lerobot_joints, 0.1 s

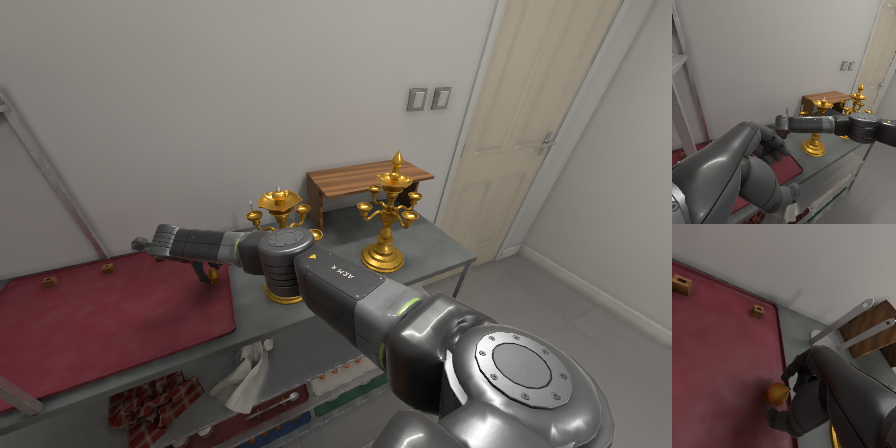R joints 80 8 -87 34 45 -77 87, 690 -208 46, 0 0 -100, 61 -80 0, 27, tips 15 17 125, 15 75 125, 6 44 74, -10 40 66, -22 39 60. L joints 82 56 -55 101 122 -62 17, 439 125 365, -30 -63 -71, -78 59 -20, 40, tips 15 -20 124, 21 -74 125, 4 -74 125, -12 -75 122, -27 -77 109. Torso joints 324. Base. Head -47 33. Camera 65 -64 584, 56 -61 -56, -73 -68 2
{"right_j1.pos": 79.8, "right_j2.pos": 8.2, "right_j3.pos": -87.4, "right_j4.pos": 34.4, "right_j5.pos": 45.2, "right_j6.pos": -76.5, "right_j7.pos": 86.7, "right_grip.pos": 28, "right_thumb_x.pos": 15.4, "right_thumb_y.pos": 17.3, "right_thumb_z.pos": 124.7, "right_index_x.pos": 15.3, "right_index_y.pos": 75.5, "right_index_z.pos": 125.4, "right_middle_x.pos": 6.3, "right_middle_y.pos": 43.9, "right_middle_z.pos": 74.2, "right_ring_x.pos": -9.7, "right_ring_y.pos": 39.9, "right_ring_z.pos": 65.7, "right_little_x.pos": -21.5, "right_little_y.pos": 39.0, "right_little_z.pos": 59.8, "left_j1.pos": 82.0, "left_j2.pos": 56.0, "left_j3.pos": -55.2, "left_j4.pos": 100.8, "left_j5.pos": 121.9, "left_j6.pos": -62.5, "left_j7.pos": 17.1, "left_grip.pos": 41, "left_thumb_x.pos": 15.2, "left_thumb_y.pos": -19.7, "left_thumb_z.pos": 124.0, "left_index_x.pos": 21.0, "left_index_y.pos": -74.3, "left_index_z.pos": 125.1, "left_middle_x.pos": 4.1, "left_middle_y.pos": -74.2, "left_middle_z.pos": 125.0, "left_ring_x.pos": -12.4, "left_ring_y.pos": -74.9, "left_ring_z.pos": 121.6, "left_little_x.pos": -27.5, "left_little_y.pos": -76.7, "left_little_z.pos": 108.9, "t1.pos": 323.7, "forward.pos": 0.0, "left.pos": 0.0, "turn_left.pos": 0.0, "pan.pos": -46.9, "tilt.pos": 33.1}

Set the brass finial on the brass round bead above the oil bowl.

{"right_j1.pos": 79.2, "right_j2.pos": 7.6, "right_j3.pos": -87.3, "right_j4.pos": 33.2, "right_j5.pos": 44.9, "right_j6.pos": -75.7, "right_j7.pos": 86.7, "right_grip.pos": 29, "right_thumb_x.pos": 15.4, "right_thumb_y.pos": 17.0, "right_thumb_z.pos": 124.7, "right_index_x.pos": 15.3, "right_index_y.pos": 75.3, "right_index_z.pos": 125.4, "right_middle_x.pos": 6.3, "right_middle_y.pos": 43.9, "right_middle_z.pos": 74.3, "right_ring_x.pos": -9.7, "right_ring_y.pos": 39.9, "right_ring_z.pos": 65.8, "right_little_x.pos": -21.4, "right_little_y.pos": 39.1, "right_little_z.pos": 59.8, "left_j1.pos": 82.0, "left_j2.pos": 56.0, "left_j3.pos": -55.1, "left_j4.pos": 100.9, "left_j5.pos": 121.9, "left_j6.pos": -62.5, "left_j7.pos": 17.1, "left_grip.pos": 41, "left_thumb_x.pos": 15.3, "left_thumb_y.pos": -19.5, "left_thumb_z.pos": 124.1, "left_index_x.pos": 21.0, "left_index_y.pos": -74.4, "left_index_z.pos": 125.1, "left_middle_x.pos": 4.1, "left_middle_y.pos": -74.3, "left_middle_z.pos": 125.1, "left_ring_x.pos": -12.4, "left_ring_y.pos": -74.6, "left_ring_z.pos": 121.6, "left_little_x.pos": -27.4, "left_little_y.pos": -77.3, "left_little_z.pos": 108.9, "t1.pos": 323.8, "forward.pos": 0.0, "left.pos": 0.0, "turn_left.pos": 0.0, "pan.pos": -46.9, "tilt.pos": 33.1}
